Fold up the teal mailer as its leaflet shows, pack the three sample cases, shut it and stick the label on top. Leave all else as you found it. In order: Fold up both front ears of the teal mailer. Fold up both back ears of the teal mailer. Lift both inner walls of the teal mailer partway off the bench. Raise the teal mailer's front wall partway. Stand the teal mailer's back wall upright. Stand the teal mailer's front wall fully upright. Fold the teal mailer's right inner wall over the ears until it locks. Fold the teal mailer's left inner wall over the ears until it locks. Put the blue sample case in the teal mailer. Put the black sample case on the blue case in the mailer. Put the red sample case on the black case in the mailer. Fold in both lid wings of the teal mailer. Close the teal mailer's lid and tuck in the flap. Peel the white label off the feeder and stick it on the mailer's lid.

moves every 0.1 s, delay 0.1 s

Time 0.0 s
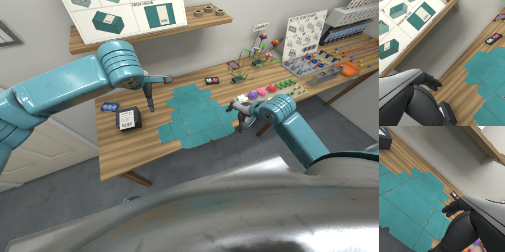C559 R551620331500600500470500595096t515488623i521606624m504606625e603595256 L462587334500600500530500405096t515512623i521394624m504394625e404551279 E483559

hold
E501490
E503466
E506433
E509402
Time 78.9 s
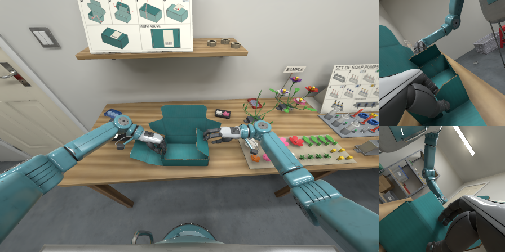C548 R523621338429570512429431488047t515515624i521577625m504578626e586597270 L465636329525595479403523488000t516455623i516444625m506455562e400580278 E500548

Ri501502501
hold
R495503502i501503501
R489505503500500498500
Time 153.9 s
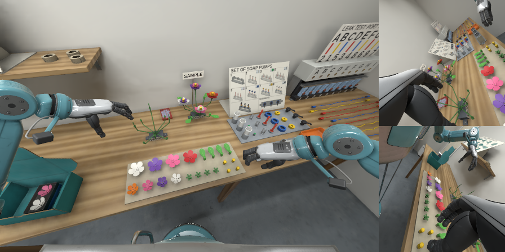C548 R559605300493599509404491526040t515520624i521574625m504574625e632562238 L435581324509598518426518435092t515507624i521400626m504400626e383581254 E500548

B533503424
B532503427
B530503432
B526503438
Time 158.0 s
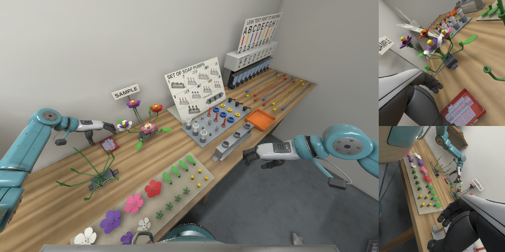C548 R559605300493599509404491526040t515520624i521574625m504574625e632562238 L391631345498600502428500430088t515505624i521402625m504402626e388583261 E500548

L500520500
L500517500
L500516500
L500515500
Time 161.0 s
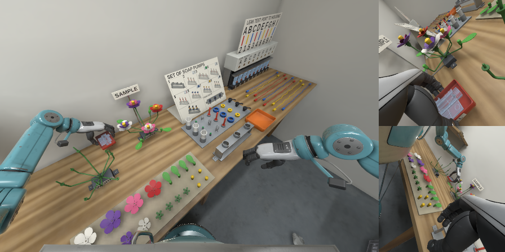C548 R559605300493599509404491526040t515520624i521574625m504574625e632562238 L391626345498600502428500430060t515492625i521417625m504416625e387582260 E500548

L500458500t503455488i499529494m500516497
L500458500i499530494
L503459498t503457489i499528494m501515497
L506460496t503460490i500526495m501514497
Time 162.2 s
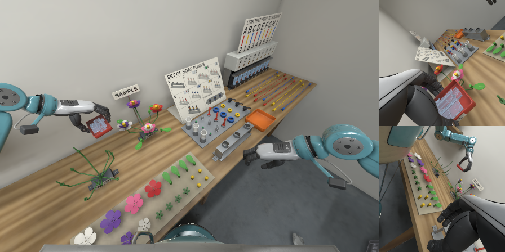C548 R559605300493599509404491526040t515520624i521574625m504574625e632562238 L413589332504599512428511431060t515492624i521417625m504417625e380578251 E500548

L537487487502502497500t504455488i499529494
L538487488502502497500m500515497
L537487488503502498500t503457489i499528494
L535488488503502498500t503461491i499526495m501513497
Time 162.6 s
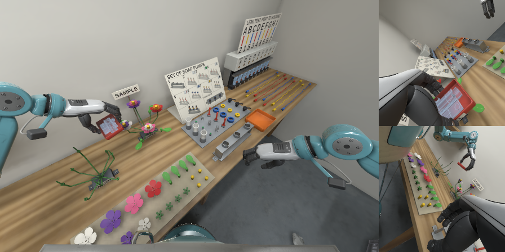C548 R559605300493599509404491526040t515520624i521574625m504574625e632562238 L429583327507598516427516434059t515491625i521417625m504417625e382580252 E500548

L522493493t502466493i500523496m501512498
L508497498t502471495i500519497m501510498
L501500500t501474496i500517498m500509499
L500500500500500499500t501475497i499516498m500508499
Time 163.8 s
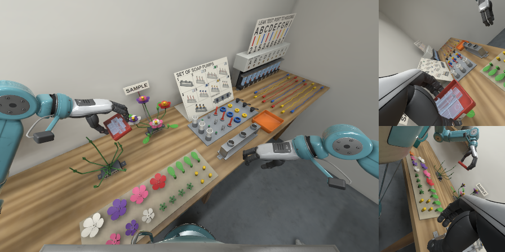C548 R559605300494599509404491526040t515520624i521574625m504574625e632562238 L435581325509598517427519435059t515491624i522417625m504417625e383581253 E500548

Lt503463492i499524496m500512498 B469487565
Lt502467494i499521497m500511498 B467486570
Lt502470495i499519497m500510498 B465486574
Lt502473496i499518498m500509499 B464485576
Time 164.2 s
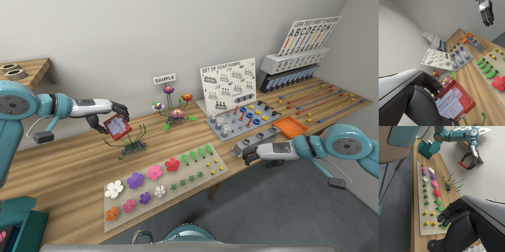C548 R559605300494599509404491526040t515520624i521574625m504574625e632562238 L435581325509598517427519435060t515491624i521417625m504416625e383581253 E500548

Lt502474496i500517498 B464485575
Li500517498 B465486572
Lt501471496i500519498 B468487567
Lt502467494i499522497m501512498 B472488560
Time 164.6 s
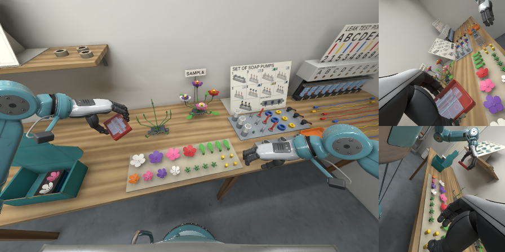C548 R559605301494599509404491526040t515520624i521574625m504574625e632563238 L435581325510598518427519435060t516492624i521417625m504416626e383581254 E500548

Lt502464493i499524496 B476490552
Lt502462493i499525496m500513498 B480493542
B485495530
B491497518
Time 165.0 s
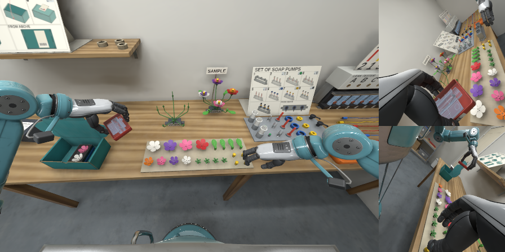C548 R559605301494599509404491526040t515520624i521574625m504574625e632563238 L435581325510598518427519435060t515491624i520417625m504417626e383581254 E500548

Lt502464493i500524496m501512498
B500505500
B501513498
B500521498
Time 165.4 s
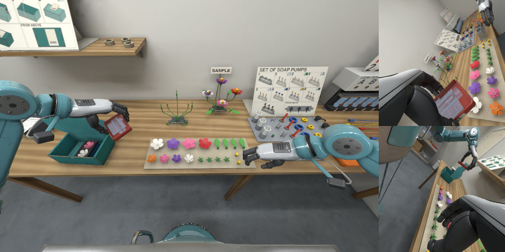C548 R559605300493599509404491526040t515520624i521574625m504574625e631562238 L435581325509598517427518435060t515491625i521417625m505416626e382581253 E500548

L498500499500500500500 B500528498
Lt502465493i499523496 B500535498
B500542498
B499548497
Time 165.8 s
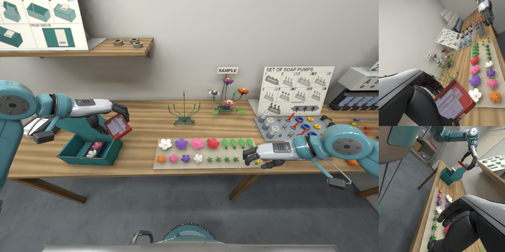C548 R559605300493599509404491526040t515520624i521574625m504574625e631562238 L435581325509598517427518435060t515491624i521417625m505416626e382581253 E500548

B499553496
L499500500 B500557496
B500562496
B500565496
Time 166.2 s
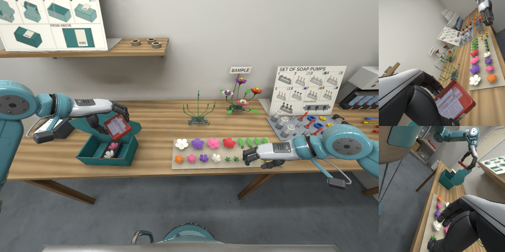C548 R559605300493599509404491526040t515520624i521574625m504574625e631562238 L435581325509598517427518435060t515491624i521417625m505416626e382581253 E500548

B500568496
B500570495
B500571495
B500570495
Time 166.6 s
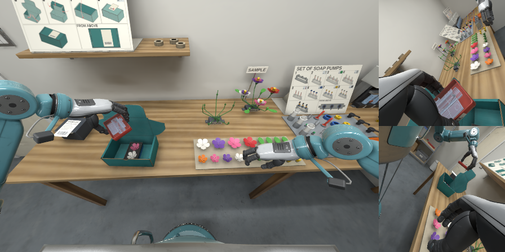C548 R559605300493599509404491526040t515520624i521574625m504574625e632562238 L435581325509598517427518435060t515491624i521417625m505416626e383581254 E500548

B500569496
B500568496
B500565496
B500562495
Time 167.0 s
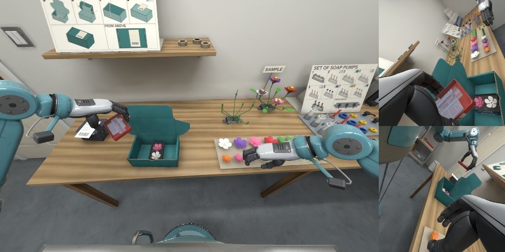C548 R559605300494599509404491526040t515520624i521574625m504574625e632562238 L435581325509598517427518435060t515491624i521417625m505416626e383581254 E500548

B500558496
B500553496
B500547497
B500541497
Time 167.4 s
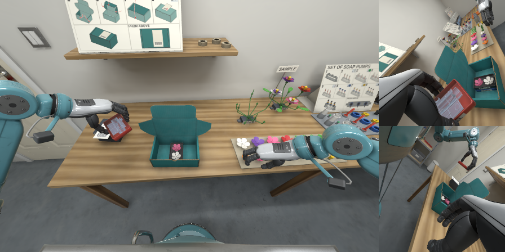C548 R559605300494599509404491526040t515520624i521574625m504574625e632562238 L435581325509598517427519435060t515491624i521417625m505416626e383581254 E500548

B500534498
B500527498
B500520499
B500512499
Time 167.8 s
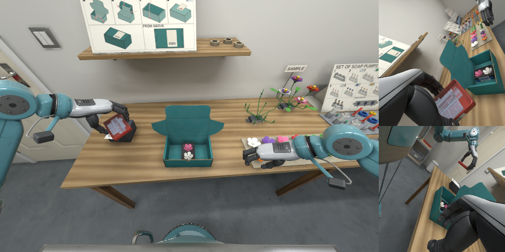C548 R559605300494599509404491526040t515520624i521574625m504574625e633562238 L435581325509598517427519435060t515491624i521417625m505416626e384581254 E500548

B500505500
hold
hold
hold
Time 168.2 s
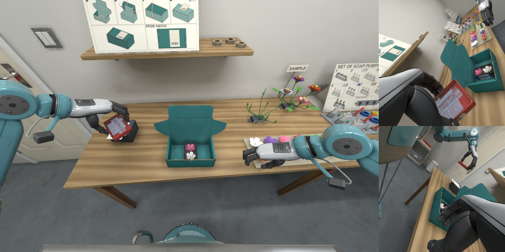C548 R559605300493599509404491526040t515520624i521574625m504574625e631562238 L435581325509598517427518435060t515491624i521417625m505416626e382581254 E500548

hold
L517511500500507502500
L534523499499513504500t502466494i499522497
L543529499499516505500
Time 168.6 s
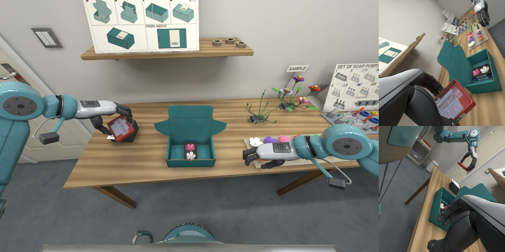C548 R559605300494599509404491526040t515520624i521574625m504574625e632562238 L442586325508598516420516442060t515491624i521417625m505416626e385583256 E500548

L543528499499517505500
L542528499499517504500
L542528499499517504500t502465493i500523496m500512498
L543527500499517504500
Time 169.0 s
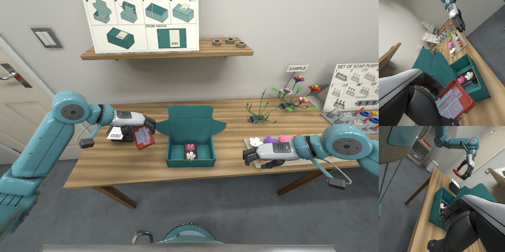C548 R559605300494599509404491526040t515520624i521574625m504574625e632562238 L459598325505599513408509462060t516491624i521417625m504416626e395587264 E500548

L544524500499517504500
L546522501499515504500e535509521
L547519502499512503500
L548515503498510502500
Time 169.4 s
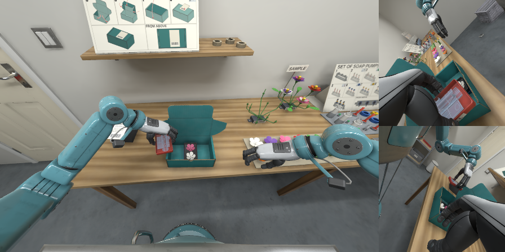C548 R559605300494599509404491526040t515520624i521574625m504574625e632562238 L478608325501599510401503483060t515491624i521417625m504416626e409591273 E500548

L548512504498509502500
L549511504499509501500
L546509504499508501500t502466494i499522497
L530505502499505501500
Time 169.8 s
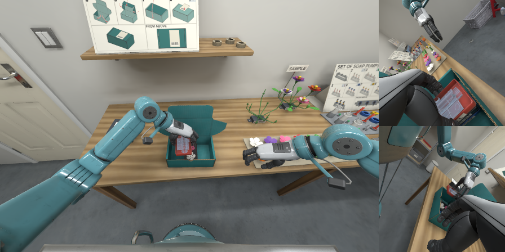C548 R559605300494599509404491526040t515520624i521574625m504574625e631562238 L498613327500600507400500496060t515491624i521417625m504416626e424590282 E500548

L511501501500502500500
hold
Lt503465493i499523496
hold
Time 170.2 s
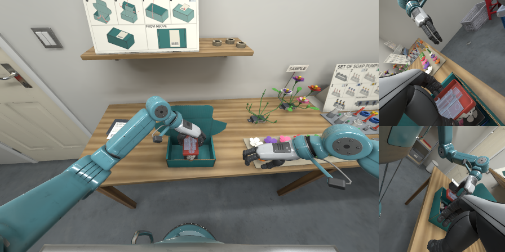C548 R559605301493599509404491526040t515520624i521574625m504574625e632562238 L501613327500600507400500498060t516491624i521417625m504416626e427590283 E500548

L499504504
L498512510
L498519512
L499524509
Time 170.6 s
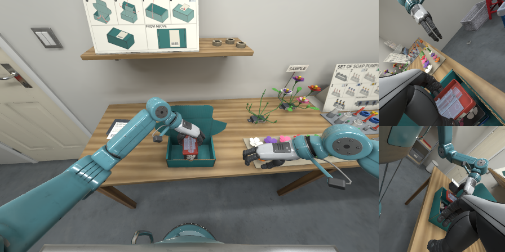C548 R559605300493599509404491526040t515520624i521574625m504574625e632562238 L500617330500600507400500498060t516491625i521417625m504417626e427590283 E500548

L500526505
L500526502
L500521501t502466494
L500515500
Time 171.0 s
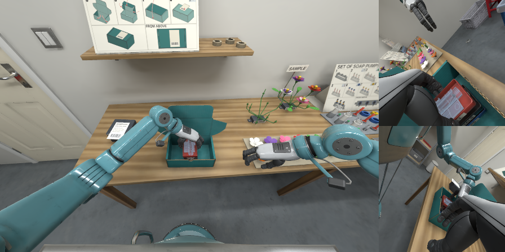C548 R559605300493599509404491526040t515520624i521574625m504574625e632562238 L500628332500600507400500498060t516491625i521417625m504417626e428592280 E500548

L500510500
L500508500
L500506500
L500503500
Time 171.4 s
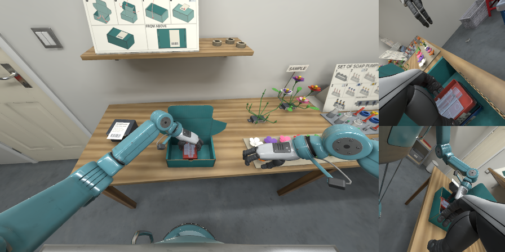C548 R559605300493599509404491526040t515520624i521574625m504574625e632562238 L500631332500600507400500498060t516491625i521417625m504417626e428593279 E500548

L500501500
hold
Lt501465493
Lt501473496i500517498m500509498
Lt500491500i500506500m500503500
Lt500501500i500499500m500499500
Lt500501500i500499500m500499500
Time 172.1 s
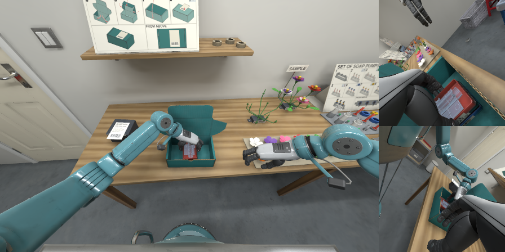C548 R559605301493599509404491526040t515520624i521574625m504574625e632562238 L500632332500600507400500498062t516493625i521416625m504416626e428594279 E500548

Lt500501500i500498500m500498500
Lt500501500i500498500m500498500
Lt500505500i500494500m500495500
Lt500509500i500490500m500490500
Li500491500
